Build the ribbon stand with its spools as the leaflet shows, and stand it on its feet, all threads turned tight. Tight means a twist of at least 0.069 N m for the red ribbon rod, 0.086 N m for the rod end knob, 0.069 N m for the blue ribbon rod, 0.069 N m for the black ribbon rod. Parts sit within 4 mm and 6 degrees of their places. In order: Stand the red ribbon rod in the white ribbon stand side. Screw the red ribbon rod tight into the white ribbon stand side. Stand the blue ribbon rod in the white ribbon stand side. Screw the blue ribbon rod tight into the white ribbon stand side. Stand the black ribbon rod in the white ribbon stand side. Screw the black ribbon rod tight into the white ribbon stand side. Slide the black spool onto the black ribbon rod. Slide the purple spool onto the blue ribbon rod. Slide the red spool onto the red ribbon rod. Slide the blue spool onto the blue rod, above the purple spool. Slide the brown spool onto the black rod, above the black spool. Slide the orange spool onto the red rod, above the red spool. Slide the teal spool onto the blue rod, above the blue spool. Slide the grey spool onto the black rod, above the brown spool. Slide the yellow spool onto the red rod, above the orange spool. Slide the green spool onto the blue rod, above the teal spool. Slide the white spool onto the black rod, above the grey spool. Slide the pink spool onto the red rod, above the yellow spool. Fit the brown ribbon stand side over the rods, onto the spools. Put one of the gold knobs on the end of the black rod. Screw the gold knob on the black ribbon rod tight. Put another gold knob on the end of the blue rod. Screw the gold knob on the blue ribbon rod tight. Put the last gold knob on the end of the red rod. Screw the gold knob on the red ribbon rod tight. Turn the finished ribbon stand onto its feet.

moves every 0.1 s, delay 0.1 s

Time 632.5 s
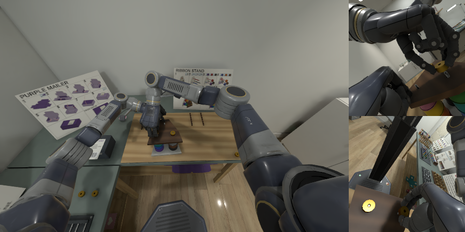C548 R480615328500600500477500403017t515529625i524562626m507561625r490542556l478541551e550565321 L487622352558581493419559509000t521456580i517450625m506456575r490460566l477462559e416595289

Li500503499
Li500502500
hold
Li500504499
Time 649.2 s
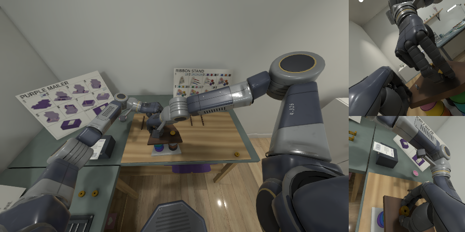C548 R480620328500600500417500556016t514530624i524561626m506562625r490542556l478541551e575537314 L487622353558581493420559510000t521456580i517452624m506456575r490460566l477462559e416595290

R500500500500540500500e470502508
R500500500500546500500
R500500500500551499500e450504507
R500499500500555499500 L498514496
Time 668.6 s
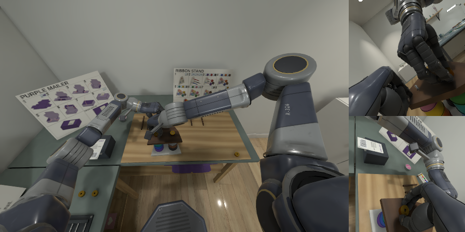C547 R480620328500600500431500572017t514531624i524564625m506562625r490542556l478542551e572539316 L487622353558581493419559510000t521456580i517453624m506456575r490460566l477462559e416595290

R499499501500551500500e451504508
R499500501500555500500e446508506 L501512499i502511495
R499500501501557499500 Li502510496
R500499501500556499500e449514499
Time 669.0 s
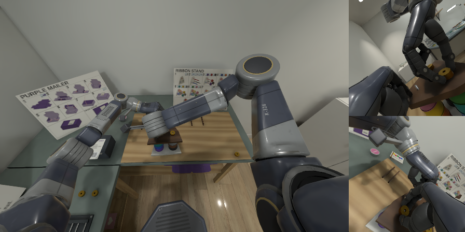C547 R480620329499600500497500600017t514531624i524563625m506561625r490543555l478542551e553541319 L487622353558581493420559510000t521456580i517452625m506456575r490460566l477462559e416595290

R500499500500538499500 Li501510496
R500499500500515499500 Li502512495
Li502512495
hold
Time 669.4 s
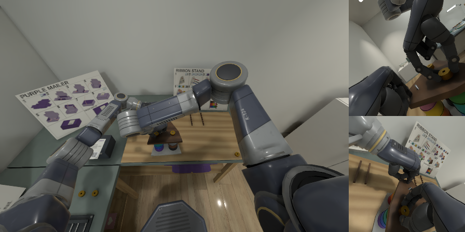C548 R480620328500600501550499587017t514531624i524563625m506562625r490543555l478542551e539545319 L487622353558581493420559510000t521456580i517451625m506456575r490460566l477462559e416595290

Rt503510497i499495498m500497498
Rt501504499i500498499m500499499
Rt500499500i500501500m500501500
R501500501t500498500i500502500m500502500
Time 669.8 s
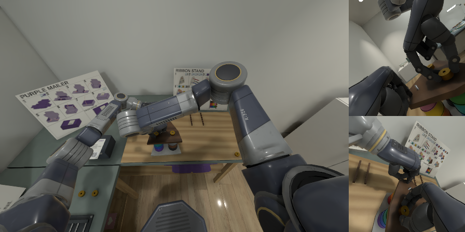C548 R480620328500600501550499586018t514530624i524564625m506562625r490543555l478542551e539545319 L487622353558581493420559510000t521456580i517452625m506456575r490460566l477462559e416595290

R501500501500498500500t500497500i500503500m500503500
R501501500500480500500t500497500i500504500m500504500
R501501500500459500500t501495500i500504501m500506501r500498504l501499503e534489502
R501500500499447500500t501496500l500499503e547486500
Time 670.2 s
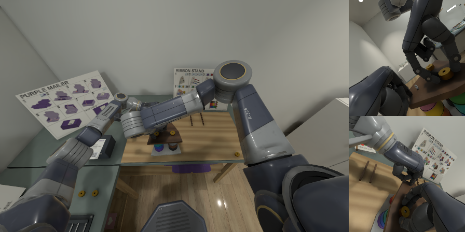C548 R480620329500600501531499595025t513526624i524567625m506566625r490543556l478542551e542545319 L487622352558581493420559510000t521456580i517452625m506456575r490460566l477462559e416595290

R502500499499444500500i500502500r500498507l501498506e554489497
R502500499500446500500t501500500r500500504l500499504
R501500499500449500500t501500500r500500504l500500503e547495491
R500500500500455500500l500500502
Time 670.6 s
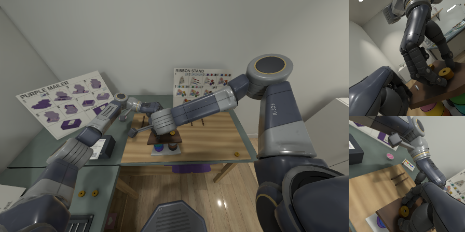C547 R480620329501600500452500588031t514523624i524570625m506569626r490541562l478540557e563540318 L487622353558581493420559510000t521456580i517452625m506456575r490460566l477462559e416595290

R501500500500464501500r500500502e522488490
R501500500499470501500r500500502
R500500501499472500500l501500501
R500500501500473501500r500499501
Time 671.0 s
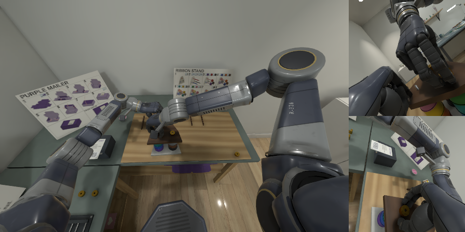C547 R480620328501600501416501555031t515523624i524570625m506569626r490541564l478540558e574536314 L487622353558581493420559510000t521456580i517452625m506456575r490460566l477462559e416595290

R500500501500473501500r500499501e518536504
R500500500500472500500l500499501
R501500500500472500500
R501500500500469500500
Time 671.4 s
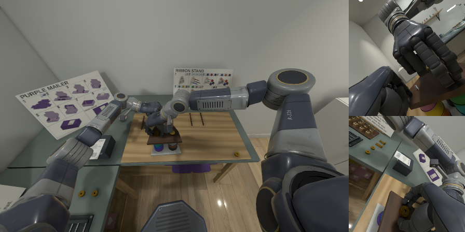C548 R480620328500600500401500511031t515523624i524570625m506570626r490540566l479539559e580548315 L487622352558581493420559510000t521456580i517452624m506456575r490460566l477462559e416595290

R500501500500463499500
R499501500500457499500e475530509
R500500500500451500500e465520510
R500500500500446500500
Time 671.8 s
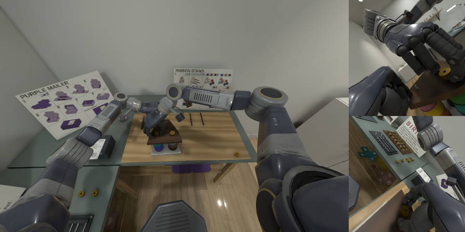C548 R480620329501600500407501463031t515523624i524570625m506570626r490540566l478539560e576563318 L487622352558581493420559510000t521456580i517452624m506456575r490460566l477462559e416595290

R500501500500443500500e444503509
R500501500500444499500
R500499501500463499500
R500499500501485499500 L501511499
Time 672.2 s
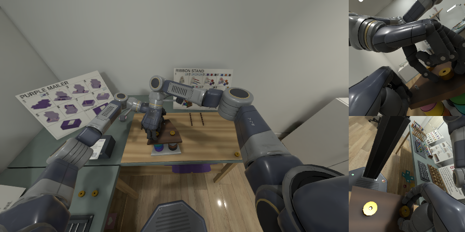C548 R480620328500600499472499404031t515523624i524570625m506570626r490540566l478539560e554566321 L487622352558581493420559510000t521456580i517452625m506456575r490460566l477462559e416595290

hold
Li502512495
Rt500502500i500498500m500497500
R500500501500501500500t500505500i500496500m500494500
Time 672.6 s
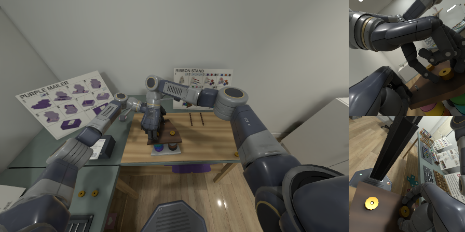C548 R480620328500600500478500403031t515523624i524570625m506569626r490540566l478539560e549566321 L487622352558581493419559510000t521456580i517452624m506456575r490460566l477462559e416595290

hold
R501501500500501500500t500504500i500496500m500494499
Rt500504500i500496500m500494499
R501500500500501500500t500504500i500496500m500499500
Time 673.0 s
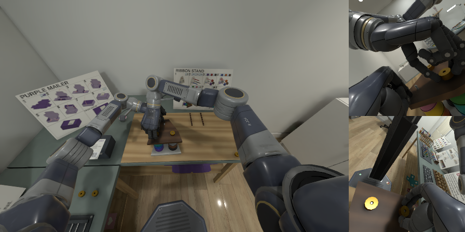C548 R480620328500600500477500403021t515528624i524565625m506563625r490540566l478539560e550566321 L487622352558581493420559510000t521456580i517452624m506456575r490460566l477462559e416595290

Rt500499500i500496500
R501500501500501500500i500496500
R501500500500503500500t500504499i500499500m500497499e503498500
R501501500500519500500t501510498i499497499m500495498r500500498l501501499e520499500 Li502511495
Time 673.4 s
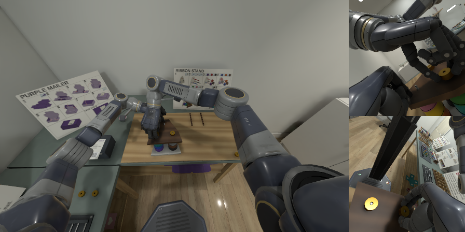C548 R480620328500600500476500403020t515528625i524562626m506563626r490540566l478539560e550566321 L487622352558581493420559510000t521456580i517452624m506456575r490460566l477462559e416595290

R501501501500539500500t501511498m500494498r500500497l501501497
R501500501500552500500t501511497i499495498e553502494
R501500500501556501500t501511497i499494498m500494498r500500497l501500497e553495491
R501500500501553501500t501512497m500493497r500500497e547487489
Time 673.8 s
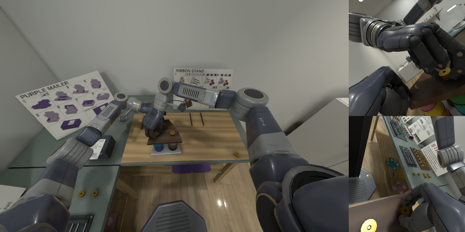C548 R480620329501600501424501435017t515531624i524562625m506563626r490540563l479540557e565566320 L487622352558581493420559510000t521456580i517452624m506456575r490460566l477462559e416595289

R500500500500548501500l500500498e534476490
R500500500500543501500r500500497l500500498e519462492
R500500500500536501500l500500498
R500500500500530501500
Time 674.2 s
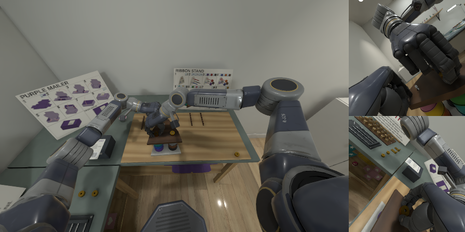C548 R480620329501600501400501499016t515531624i524562625m506562625r490540560l479540554e579555316 L487622352558581493420559510000t521456580i517452624m506456575r490460566l477462559e416595290

R500500500500528501500r500501498l500501498
R500500500500528500500e487466496 Li502512495
R500500500500528500500e486478498 Li502512494
R500500500500528500500r500501498l500501499 Li503513494
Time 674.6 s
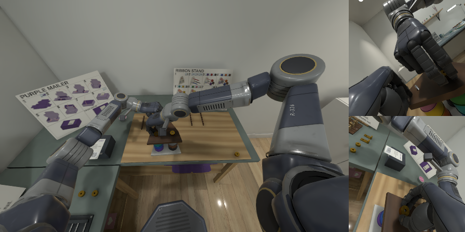C547 R480620329501600500408501540016t515531624i524562625m506562625r490541558l478541552e577539314 L487622353558581493420559510000t521456580i517452624m506456575r490460566l477462559e416595290

R500500500500528500500 Li502514493
R500500500500530500500 Li499512494
R500500500500538500500r500502499e474504508
R500500501500546501500 Li502511495
